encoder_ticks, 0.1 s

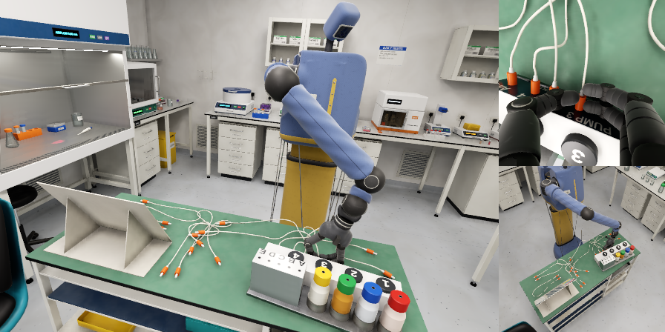R joints 95 -9 -130 77 -68 12 81, 748 106 40, 0 -29 -96, -7 96 -29, 5, tips 0 -16 159, 15 10 160, -15 13 160. Torso joints 911. Base. Camera 1572 50 718, -89 -25 -38, -29 95 6
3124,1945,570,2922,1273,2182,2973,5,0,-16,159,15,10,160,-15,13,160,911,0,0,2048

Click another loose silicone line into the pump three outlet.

3122,1943,567,2904,1273,2187,2960,0,0,0,149,15,-1,153,-15,-1,153,911,0,0,2048
